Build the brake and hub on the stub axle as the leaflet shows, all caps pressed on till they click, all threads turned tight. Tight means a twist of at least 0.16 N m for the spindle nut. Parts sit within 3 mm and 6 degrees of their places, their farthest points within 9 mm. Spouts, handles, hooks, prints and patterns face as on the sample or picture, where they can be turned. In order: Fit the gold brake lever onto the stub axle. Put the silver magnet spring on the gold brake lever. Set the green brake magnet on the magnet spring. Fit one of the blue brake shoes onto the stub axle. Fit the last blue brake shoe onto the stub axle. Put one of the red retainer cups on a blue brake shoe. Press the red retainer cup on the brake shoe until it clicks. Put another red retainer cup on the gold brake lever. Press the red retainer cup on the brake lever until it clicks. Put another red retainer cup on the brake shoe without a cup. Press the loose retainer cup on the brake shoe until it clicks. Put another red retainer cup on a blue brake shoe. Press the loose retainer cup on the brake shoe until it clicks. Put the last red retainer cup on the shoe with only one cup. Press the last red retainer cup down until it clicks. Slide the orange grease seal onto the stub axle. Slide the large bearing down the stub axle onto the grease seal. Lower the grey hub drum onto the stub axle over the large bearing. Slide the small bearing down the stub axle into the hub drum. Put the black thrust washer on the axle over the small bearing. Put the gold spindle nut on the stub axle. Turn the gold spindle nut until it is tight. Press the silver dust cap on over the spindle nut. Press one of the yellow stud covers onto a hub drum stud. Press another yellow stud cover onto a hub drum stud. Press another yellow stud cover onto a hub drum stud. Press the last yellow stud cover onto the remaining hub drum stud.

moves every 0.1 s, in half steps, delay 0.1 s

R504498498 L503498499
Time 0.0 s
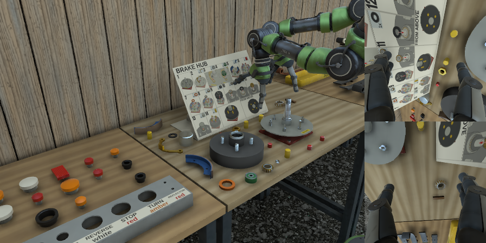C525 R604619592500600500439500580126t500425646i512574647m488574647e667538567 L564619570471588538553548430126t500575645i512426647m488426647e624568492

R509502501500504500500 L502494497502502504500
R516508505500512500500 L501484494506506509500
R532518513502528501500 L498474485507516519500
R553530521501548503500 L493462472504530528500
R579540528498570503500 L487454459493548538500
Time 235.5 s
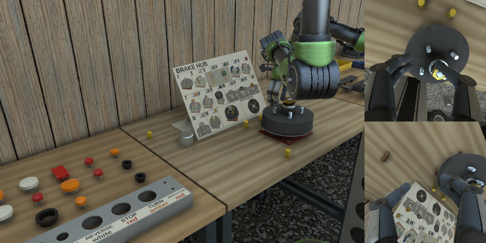C525 R614603582500600500499500400059t500461645i512538646m488537646e684563517 L589616543501600500567500574046t500529645i512466647m488466647e579564443

L555500475t500508501
L542500455t500504500
L515498446
L491500445t500499500
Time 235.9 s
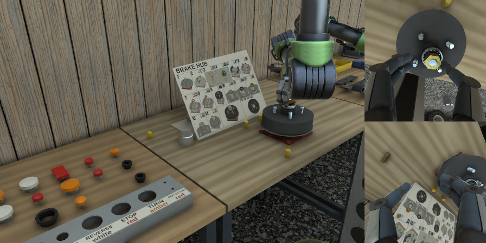C525 R615603582500600500499500400059t500461645i512538646m488537646e684563517 L597616539500600500567500574056t500539646i512466647m488466647e576563440

L468498457t500497500
L453500473t500494500
L445500497t500492499
L445500525t500491499
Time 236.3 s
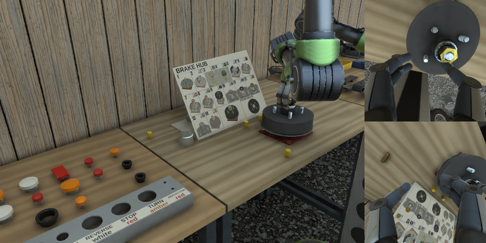C525 R615603582500600500499500400059t500461645i512538646m488537646e684563517 L594616533501600499568500573057t500541646i512466647m488466647e577561435

L455500550t500494499
L477502561
L506502560t500503501
L531500549t500506501
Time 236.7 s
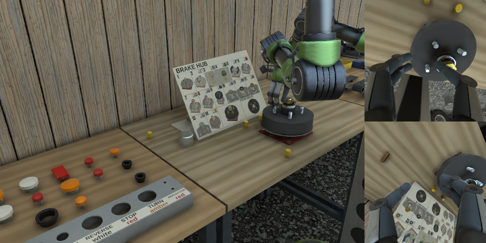C525 R614603582500600500499500400059t500461645i512538646m488537646e684563517 L587616538501600500568500573045t500528644i512466647m488466647e580563439

L552500527t500508502
L560500502t500509502
L555500475t500508501
L542500455t500504500
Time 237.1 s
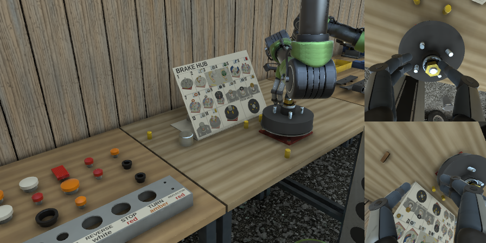C525 R614603582500600500499500400059t500461645i512538646m488537646e684563517 L594617543500600500567500574053t500537646i512466647m488466647e578564444

L516500447t500501500
L491500445t500498500
L468500457t500497500
L453500473t500495499
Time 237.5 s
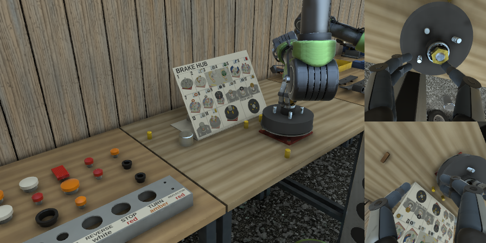C525 R614603582500600500499500400059t500461645i512538646m488537646e684563517 L597616536501600500567500574058t500541646i512466647m488466647e576562438

L444500499t500492499
L444498522t500491499
L454498533
L473500525
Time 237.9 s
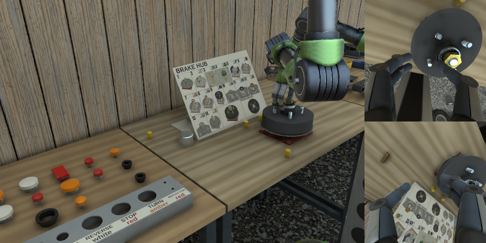C525 R615603581500600500499500400059t500461645i512538646m488537646e684563517 L590616534501600500568500573048t500531645i512466647m488466647e579562435

hold
Lt500504501
Lt500504501
Lt500505501
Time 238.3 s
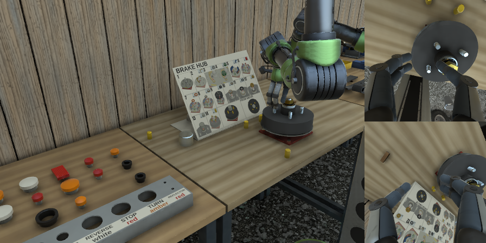C525 R614603582500600500499500400059t500461645i512538646m488537646e684563517 L587617537501600500568500574048t500531645i512466647m488466647e580562437

L502498497t500505501
L495498497t500506501
L489496498t500506500
L489496514t500506500
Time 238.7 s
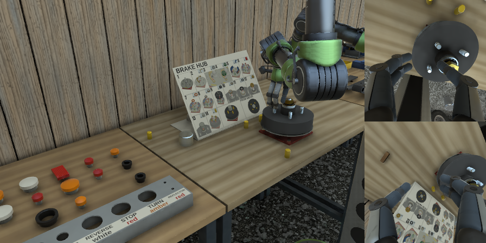C525 R614603582500600500499500400059t500461645i512538646m488537646e684563517 L586616536501600500567500574052t500535646i512466647m488466647e580562437

L492496532t500503500
L507498546t500499500
L521500550t500496500i500504500m500504500
L538500542t500495500i500505500m500505500
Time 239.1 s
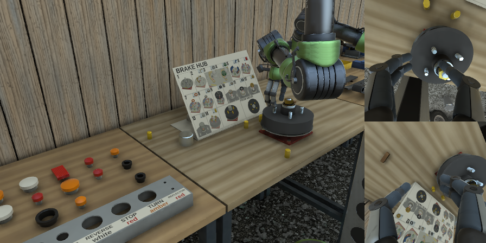C525 R614603582500600500499500400059t500461645i512538646m488537646e684563517 L586616542501600500567500574053t500536646i512466647m488467647e580564443

L549500530t500495500
L557498514t500496499i500503499m500503499
L558498498t500483496i500513497m500512497
L547500492500492500500t500494499i500504499m500504499
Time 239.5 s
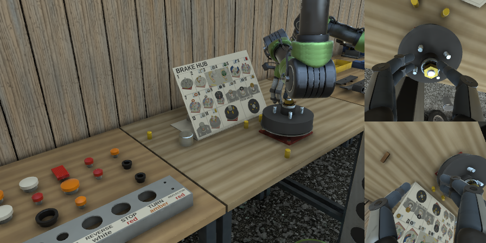C525 R614603582500600500499500400059t500461645i512538646m488537646e684563517 L594616546500600499567500574038t500528645i512473646m488473646e578564447

L536502491500484500500t500502501i500498501m500498501
L522506495500478500500t500506502
L512504500503476499500m500496501
L506504501503480499500
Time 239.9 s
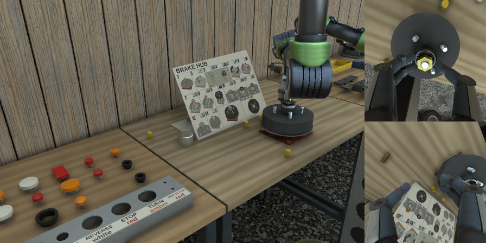C525 R614603582500600500499500400059t500461645i512538646m488537646e684563517 L598617545500600500560500580041t500530646i512472647m488472646e576564446

Li500499500
L503500499500494500500
Lt500495500i500504500m500504500
Lt500494500i500505500m500505500
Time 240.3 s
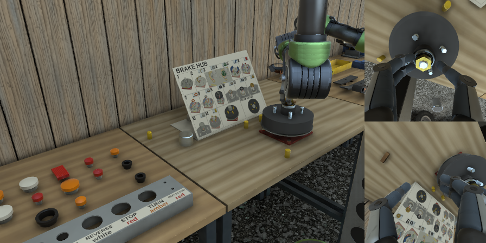C525 R614603582500600500499500400059t500461645i512538646m488537646e684563517 L599617545500600500556500583040t500530646i512472647m488472647e576564445

Lt500494499i500505500m500505500
Lt500494499i500505500m500505500
Lt500494500i500501500m500499500
Lm500499500
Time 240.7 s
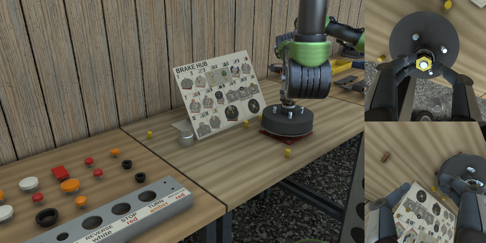C525 R614603582500600500499500400059t500461645i512538646m488537646e684563517 L599617545500600500556500583028t500522645i512476647m488476647e576564445

Lt500496500i500499500
Lt500493497i500507498m500506498
Lt500481492i500518495m500517495
Lt500476488i500523492m500522493
Lt500474486i500525490m500524491
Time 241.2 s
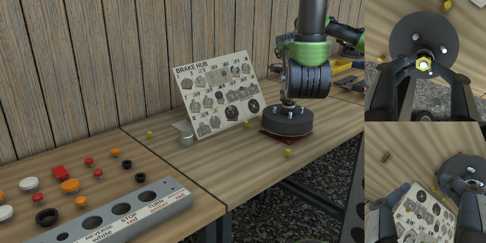C525 R614603582500600500499500400059t500461645i512538646m488537646e684563517 L599617545500600500556500583023t500518645i512477647m488477646e576564445

Lt500473485
Lt500473485m500524491
Lt500471484i500524490m500526490
Lt500470483i500525489m500527489
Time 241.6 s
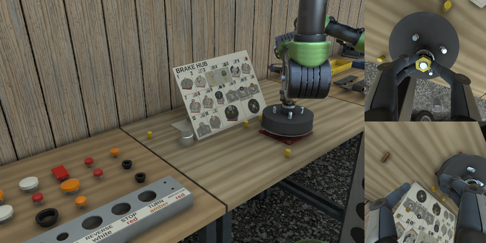C525 R614603582500600500499500400059t500461645i512538646m488537646e684563517 L599617546500600500556500583021t500517644i512479646m488477646e576564446

Lt500467480i500528488m500530487
Lt500465478i500530487m500532486
L502498497500502500500
L502498497500514500500
L502498497501526498500
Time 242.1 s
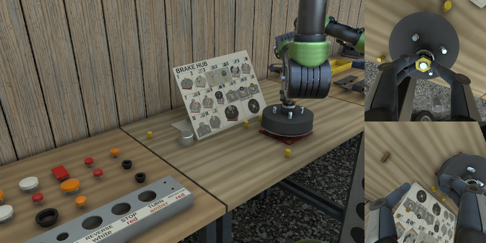C525 R614603582500600500499500400059t500461645i512538646m488537646e684563517 L598617546500600499556500583021t500517644i512480646m488477646e576564446

L502498497501540498500
L500498496501552498500t500467480i500527488m500530487
L500498496500558500500t500472485i500522491m500526490
L500498496500560500500t500470483i500524490m500527489
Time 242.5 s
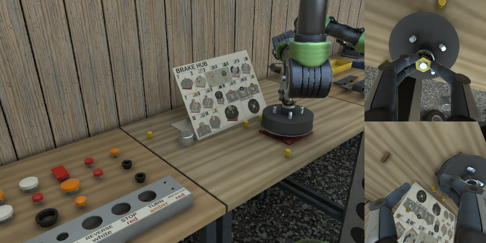C525 R614603582500600500499500400059t500461645i512538646m488537646e684563517 L599617546500600499569500572020t500517644i512481646m488478646e577564447

L500498496502556501500t500467480i500527488m500530487
L500498496501548498500t500465478i500528487m500532486
L500498496501534498500m500532485
hold
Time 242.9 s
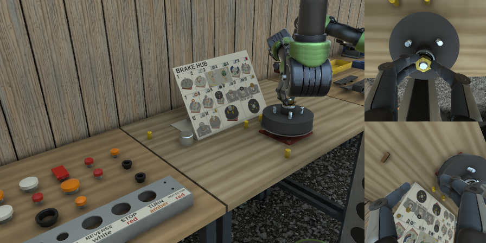C525 R614603582500600500499500400059t500461645i512538646m488537646e684563517 L599617545500600500589500546020t500517644i512481646m488478646e578565452

hold
hold
hold
L499498497500514500500
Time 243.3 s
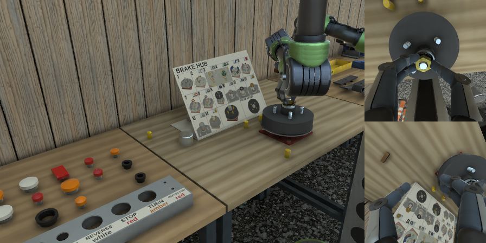C525 R614603582500600500499500400059t500461645i512538646m488537646e684563517 L599617545500600500591500541020t500517644i512481646m488478646e578565452

L499498497500526500500
L499498497500542500500
L499498497500552500500
L499498497500558500500
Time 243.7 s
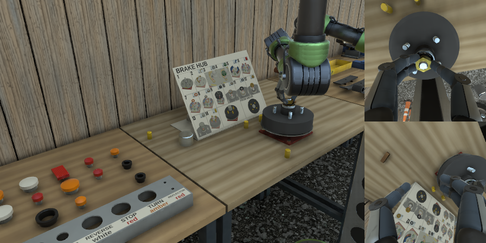C525 R614603582500600500499500400059t500461645i512538646m488537646e684563517 L599617545500600499595500531020t500517644i512481646m488478646e578565454

L499498497501560498500
L498496496501556498500
L498496496501548498500
L498496496500534500500
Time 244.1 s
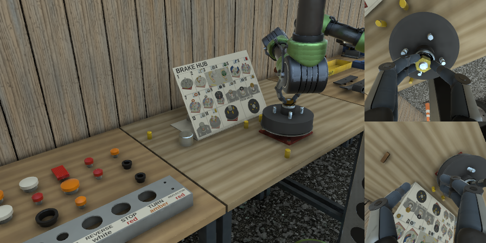C525 R614603582500600500499500400059t500461645i512538646m488537646e684563517 L599617545500600500600500498019t500517644i512482645m488478646e578566460

hold
hold
hold
hold
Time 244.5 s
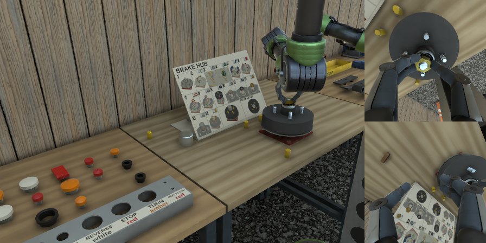C525 R614603582500600500499500400059t500461645i512538646m488537646e684563517 L599617545500600500599500487019t500517644i512483645m488478646e578566461

Lt500473485i500519492m500525490
Lt500490496i500507498m500509498
Lt500501500i500499500m500499500
Lt500502500i500498500m500498500
Lt500502500i500497500m500497500
Lt500503500i500496500m500496500
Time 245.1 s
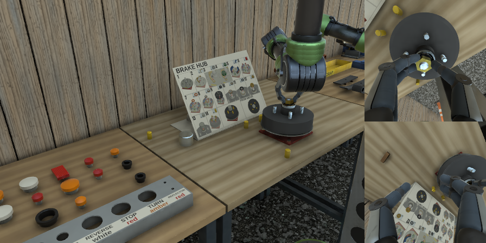C525 R614603582500600500499500400059t500461645i512538646m488537646e684563517 L599617545500600500599500486025t500520644i512481646m488476646e578566461

Lt500508500i500491500m500494500
Lt500510501i500492501m500497501
Lt500507501
Lt500503501
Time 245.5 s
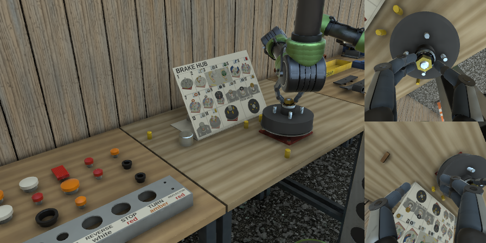C525 R614603582500600500499500400059t500461645i512538646m488537646e684563517 L599617545500600500599500486040t500529645i512473646m488471647e578566461

hold
L501500498
Lm500499500
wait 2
L501500498500490500500
L501498498500476500500
L499498497500452500500
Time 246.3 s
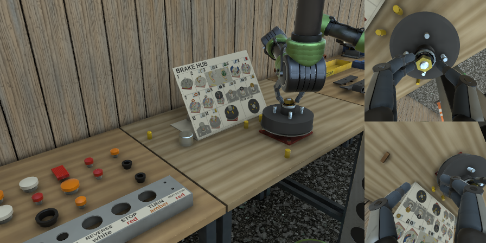C525 R614603582500600500499500400059t500461645i512538646m488537646e684563517 L599617545500600499599500488042t500530646i512472647m488471647e578566461

L499498497500430500500
L499500497500412500500
L501500498502400501500
L501498498502396501500
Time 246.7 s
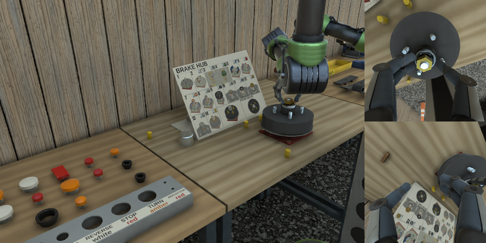C525 R614603582500600500499500400059t500461645i512538646m488537646e684563517 L599617545500600499598500518042t500530646i512472647m488471647e578565456

L501498498503394499500
L500498500503396499500
L501498498503402499500
L501498498503420499500
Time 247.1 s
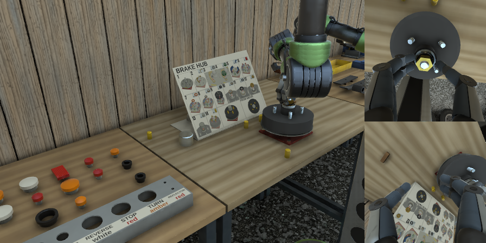C525 R614603582500600500499500400059t500461645i512538646m488537646e684563517 L598617545500600499569501573042t500530646i512472647m488471647e576564446

L503498499503442499500t500495500i500504500m500505500
L503500499501466498500i500505500m500506500
Lt500495500i500505500m500506500
L500498500500492500500t500495500i500505500m500506500
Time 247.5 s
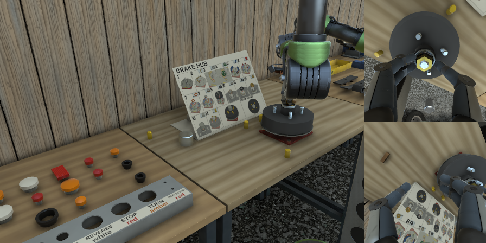C525 R614603582500600500499500400059t500461645i512538646m488537646e684563517 L599617545500600500544500590035t500527646i512474647m488474647e575564444

Lt500495500i500505500m500506500
Lt500495500i500499500m500501499
Lt500495500i500499500
Lt500493497i500507498m500508497
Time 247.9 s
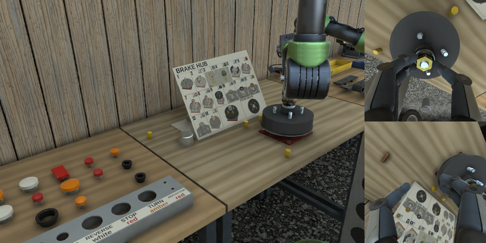C525 R614603582500600500499500400059t500461645i512538646m488537646e684563517 L598617545500600500541500591027t500521646i512476647m488476647e575564444

Lt500478490i500520494m500522493
L501500498t500466480i500531487m500533486
Lt500463476i500533484m500535483
Li500532485
Lt500464477
Lm500535484
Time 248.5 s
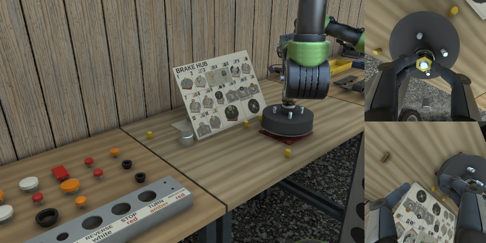C525 R614603582500600500499500400059t500461645i512538646m488537646e684563517 L598617545500600499541500591022t500518644i512479646m488479646e575564445

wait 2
L501498498503514499500
L501498498501526498500
L501498498500542500500
L502498497500552500500
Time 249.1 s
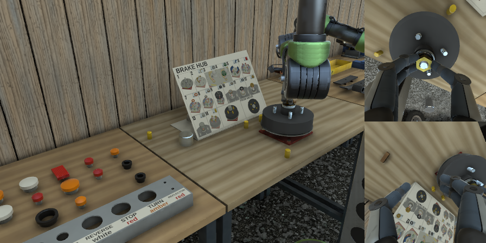C525 R614603582500600500499500400059t500461645i512538646m488537646e684563517 L598617545500600500550500587020t500518644i512481646m488479646e576564445

L502498497500558500500t500468481i500525489m500532486
L503496495501560498500t500465478i500527487m500535483
L504496493501558498500i500526488
L504496493501550498500i500525488
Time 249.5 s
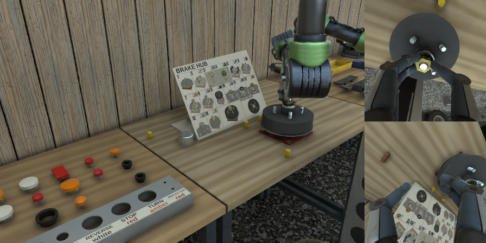C525 R614603582500600500499500400059t500461645i512538646m488537646e684563517 L598617546500600499571501571019t500517644i512483645m488479646e577564447

L502496492501536498500
L502496492
hold
hold
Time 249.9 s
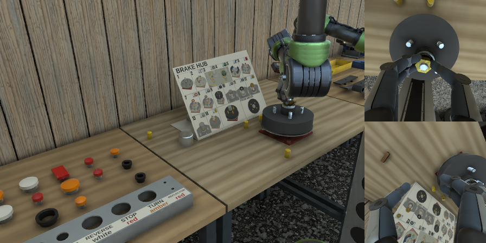C525 R614603582500600499499499400059t500461645i512538646m488537646e684563517 L598617546500600500582500557018t500517644i512485645m488479646e577565449

hold
hold
L504498490500514500500
L504498490500526500500
L504498490500534500500
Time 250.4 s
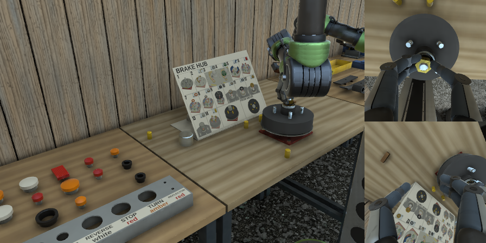C525 R614603582500600500499500400059t500461645i512538646m488537646e684563517 L598617546500600500584500554018t500517644i512485645m488479646e578565450

L504496490500538500500
Li500523489m500536482
L505498489498520499500
hold
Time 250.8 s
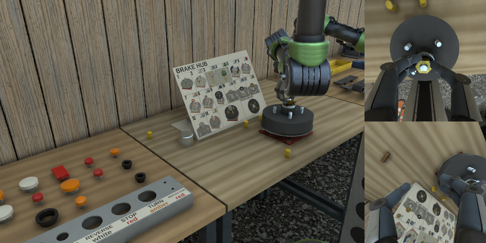C525 R614603582500600499499499400059t500461645i512538646m488537646e684563517 L598617546500600500591500542018t500517644i512485645m488478647e578565452

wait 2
Lt500472485i500517493m500529488
Lt500490496i500506498m500511497
Lt500501500i500499500m500499500
Lt500502500i500498500m500498500
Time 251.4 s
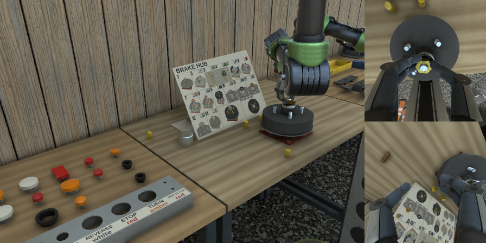C525 R614603582500600500499500400059t500461645i512538646m488537646e684563517 L598617546500600500591500541020t500518644i512484645m488477647e578565452

Lt500502500i500498500m500497500
L501500491500504500500t500502500i500498500m500497500
Lt500507500i500491500m500495499
Lt500509500i500490500
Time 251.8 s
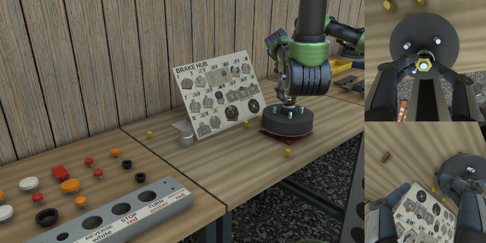C525 R614603582500600500499500400059t500461645i512538646m488537646e684563517 L599617545500600500592500539028t500522645i512480646m488474647e578565452

Lt500508501i500492501m500498500
Lt500503501i500497501
hold
Lt500499500
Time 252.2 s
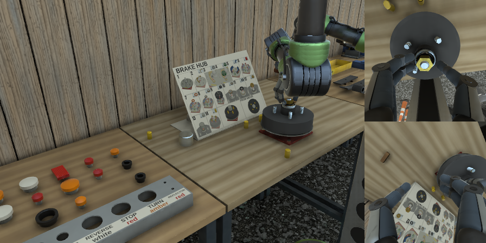C525 R614603582500600500499500400059t500461645i512538646m488537646e684563517 L598617545500600500592500538042t500530645i512471647m488471647e578565452

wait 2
R498490503 L501480498
R490482513 L498460496500498500500t500504500i500496500m500496500
R474476535 L486426492500492500500t500513500i500487500m500487500
R458478556 L469402481500486500500
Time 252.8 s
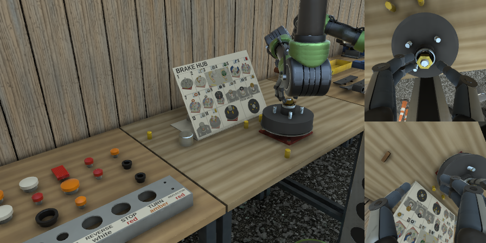C525 R613601584500600500499500400059t500461645i512538646m488537646e682564518 L598612545500600500592500539051t500535645i512467647m488467647e578565452

R447488575 L442394469500474500500
R445502579 L414404457500464500500
R454514563 L390426449500452500500
R469520542 L376446445500446500500
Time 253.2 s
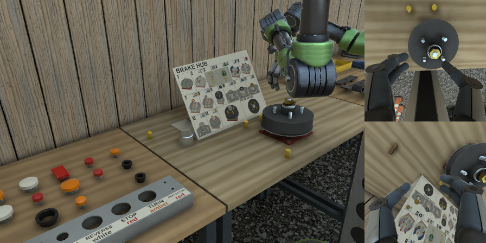C525 R606601594500600499499499400059t500461645i512538646m488537646e673565524 L589599541501600500586499551067t500543645i512458647m488458647e579565449

R485516521 L368466447499442502500
L363480448499440502500
L360496456499438502500
L356508463499436502500
